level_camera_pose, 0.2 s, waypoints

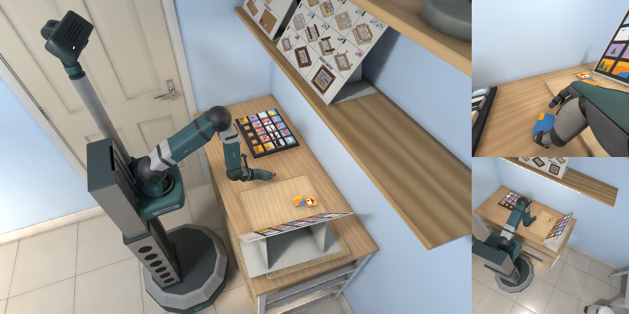R 98 1188 902, 29 70 65, 91 0 -41, 37, tips 15 11 124, 15 82 126, 7 44 75. Base. Camera 1227, -4 76 65, 100 6 0
R525797476529570565591500459037t500500500i500500500m500500500 B500500500

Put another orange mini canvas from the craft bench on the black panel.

R525800476529570565591500459037
